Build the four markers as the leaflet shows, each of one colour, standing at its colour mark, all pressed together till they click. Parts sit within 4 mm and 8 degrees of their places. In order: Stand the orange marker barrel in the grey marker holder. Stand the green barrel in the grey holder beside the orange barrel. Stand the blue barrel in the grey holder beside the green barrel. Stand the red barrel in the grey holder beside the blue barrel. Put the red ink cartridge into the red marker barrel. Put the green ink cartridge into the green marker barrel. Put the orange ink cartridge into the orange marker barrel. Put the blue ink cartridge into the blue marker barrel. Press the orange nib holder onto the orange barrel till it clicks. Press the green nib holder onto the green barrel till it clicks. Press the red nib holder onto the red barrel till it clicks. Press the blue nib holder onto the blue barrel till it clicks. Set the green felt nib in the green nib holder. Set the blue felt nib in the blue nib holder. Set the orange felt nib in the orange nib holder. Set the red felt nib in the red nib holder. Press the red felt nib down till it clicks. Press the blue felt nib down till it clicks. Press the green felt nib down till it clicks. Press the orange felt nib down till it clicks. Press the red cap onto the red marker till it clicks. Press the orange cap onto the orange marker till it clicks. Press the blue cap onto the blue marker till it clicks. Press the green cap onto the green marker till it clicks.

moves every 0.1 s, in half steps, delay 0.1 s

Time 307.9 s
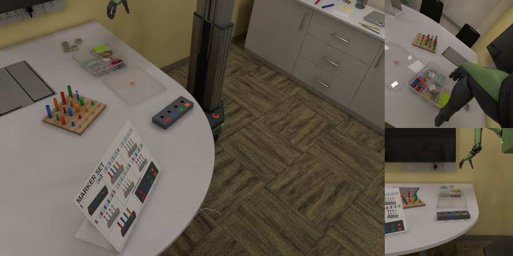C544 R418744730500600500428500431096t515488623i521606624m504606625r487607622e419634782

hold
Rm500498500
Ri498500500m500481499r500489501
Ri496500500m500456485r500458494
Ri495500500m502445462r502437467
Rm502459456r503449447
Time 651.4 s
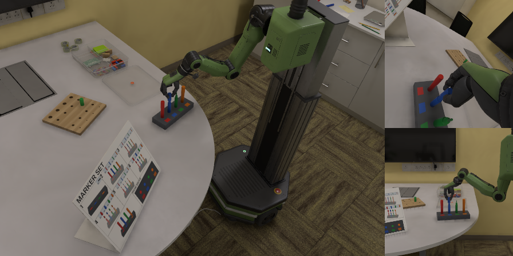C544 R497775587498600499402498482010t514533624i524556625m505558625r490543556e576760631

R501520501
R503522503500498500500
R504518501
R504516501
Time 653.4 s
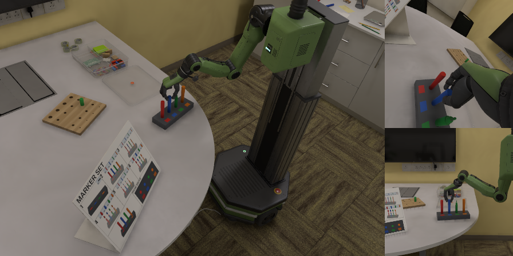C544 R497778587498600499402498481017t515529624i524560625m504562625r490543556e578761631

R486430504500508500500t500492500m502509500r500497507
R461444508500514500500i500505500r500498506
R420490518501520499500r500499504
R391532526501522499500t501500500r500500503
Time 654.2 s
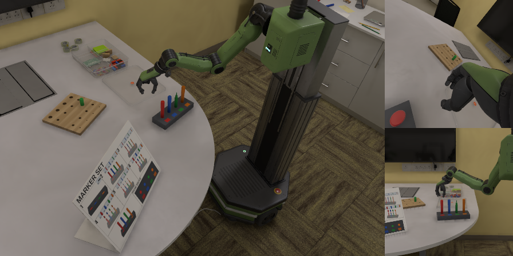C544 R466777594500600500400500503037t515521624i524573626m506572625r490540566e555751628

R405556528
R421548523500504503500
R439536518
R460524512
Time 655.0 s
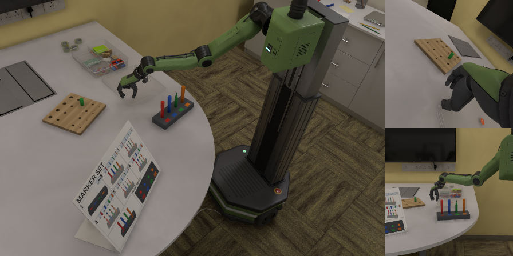C544 R443791601500600500400500508037t515521624i524573626m506572625r490540566e538737621

R500500500
B502500499
B510500497
B522500494
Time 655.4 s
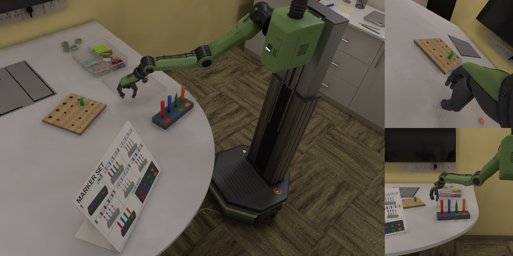C544 R443790601500600500400500508037t515521624i524573626m506572625r490540566e538737621

B534500491
B544499488
B553499485
B559499485
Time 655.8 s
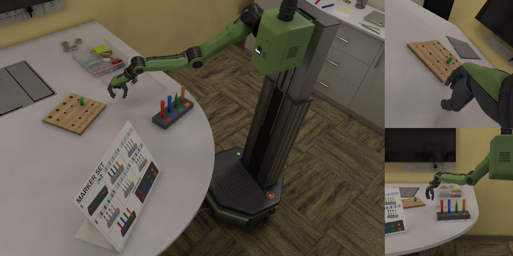C544 R429791599500600500401500511037t515521624i524573626m506572625r490540566e526737617

B562499485
B564499484
B563499484
B559499485
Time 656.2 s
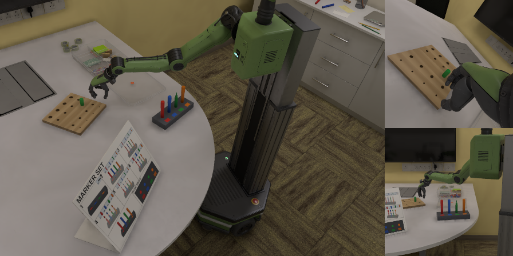C544 R404791596500600500401500516037t515521624i524573626m506572625r490540566e504737610

B553499487
B545499489
B535500492
B524500495
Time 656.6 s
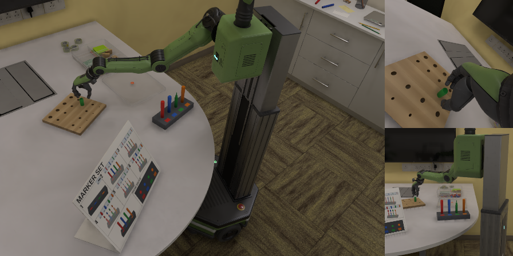C544 R385791596500600500402500520037t515521624i524573626m506572625r490540566e483737605

B512500497
hold
hold
hold
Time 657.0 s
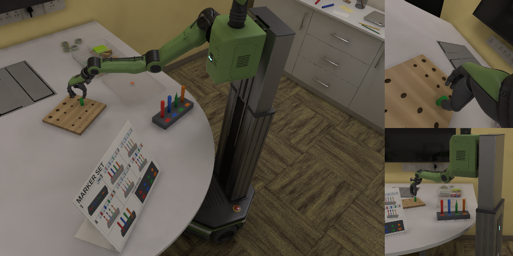C544 R381791595500600500402500520037t515521624i524573626m506572625r490540566e477737604

hold
hold
hold
hold
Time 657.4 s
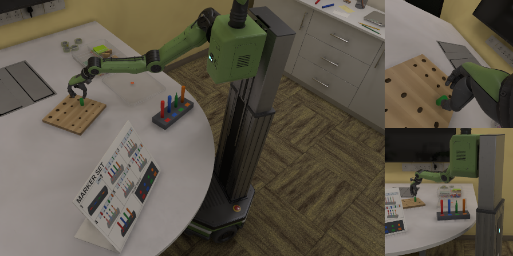C544 R381791595500600500402500520037t515521624i524573626m506572625r490540566e478737604

R504510504t500503501i500495500m501496500
R506522505t500504501i500494500m501495500
R506526505t500504500i500494500m500495500
R504526504500498500500t500506500i500494500m500495500
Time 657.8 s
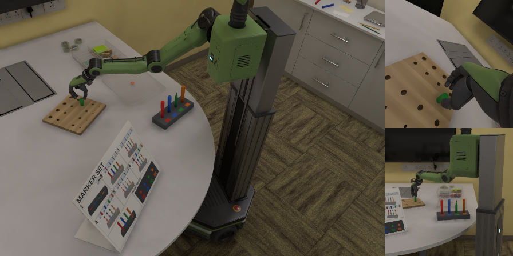C544 R382794596500600500402500520030t515523625i524568626m507568625r490540566e478738604

R501524501t500506500i500494500m500495500
R500522500500498500500i500494500m500495500
R500514500t500505500i500494500m500495500
R500508500t500505500i500494500m500495500
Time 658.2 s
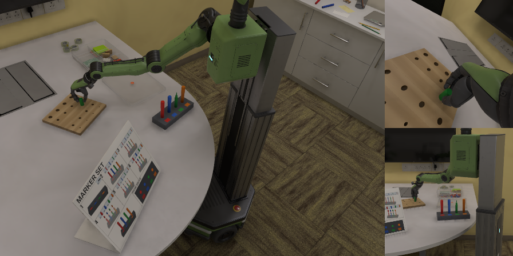C544 R382799596500600500402500519017t515530625i524561626m506563625r490540566e478738604

Rt500501500i499493500m500495500
Ri499499499m500497500
Rt500509498i499496498m500498499
Rt501516496i499495498m500497498r500500497
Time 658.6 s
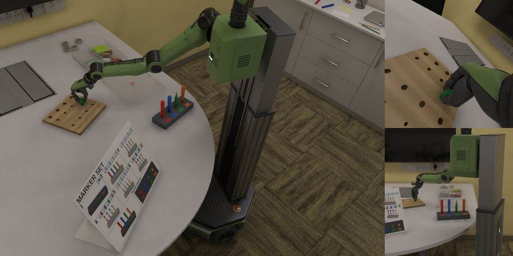C544 R382799597500600500402500519014t515529625i524557626m506559626r490540566e478737603

Rt502519494i499492497m499495497
Rm499494497r500500497
R501498499t502515495i498491497m499493497r500500497
R501484499
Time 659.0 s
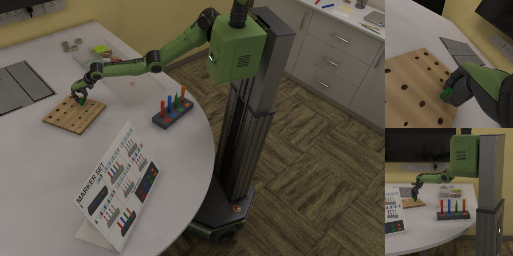C544 R382799597500600500402500519011t515533624i525557626m506560625r490540563e478737603

R505468497500502500500r500500497
R522452490
R540440482500502500500r500501497
R561434474500500500500
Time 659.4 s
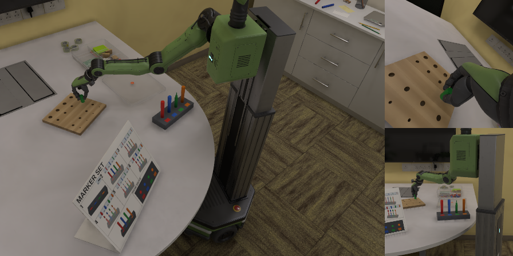C544 R386791595500600500402500520011t515533624i525557626m505560625r490541559e481740605

R575430467500498500500
R581434465500496500500r500501498
R581438462501494499500
R574446464500492497500
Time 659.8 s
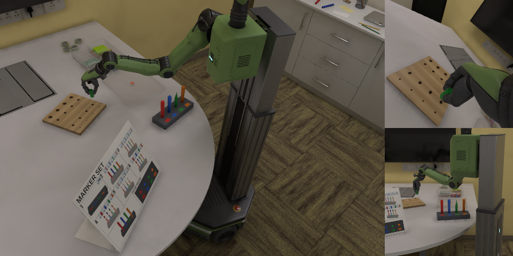C544 R402777589499600500402499518011t515533624i525557626m505560625r490542557e492748609

R563456468500492497500
R549466474500492497500
R538474481501492499500
R522486487
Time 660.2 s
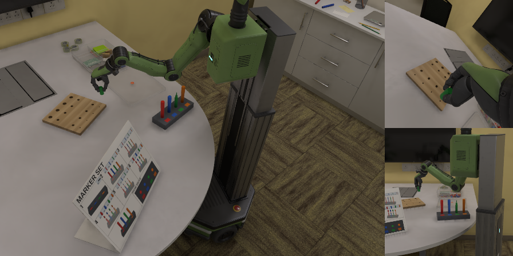C544 R414767583499600500401499512011t515533624i525557626m505560625r490542556e498752609

hold
hold
hold
Rt501514496r500501500
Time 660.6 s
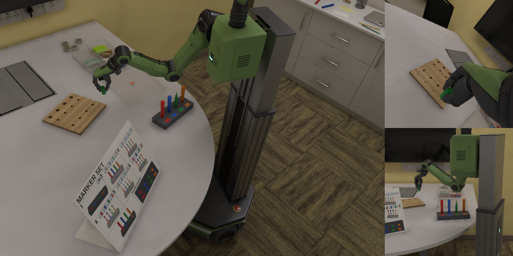C544 R416766582500600500401500511011t515533624i525557626m505560625r490542556e499753608

hold
Rm501492496 B498500500
B491500502
B481500505
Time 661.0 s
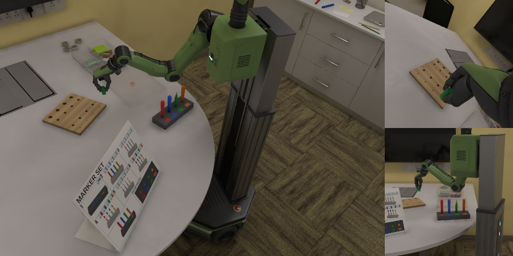C544 R417766582500600500401500511011t515532625i525557626m506559625r490543556e499753608

B471500508
B462500510
B454499512
B448499514
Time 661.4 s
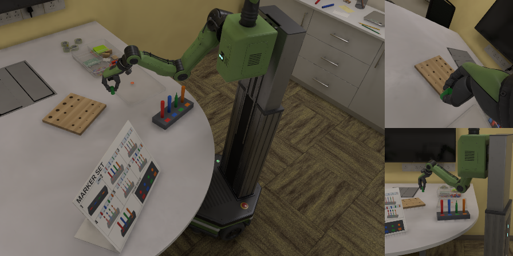C544 R429766583500600500400500508011t515532625i525557626m507559625r490543556e509753611

B442499514
B437499514
B434499516
B433499516
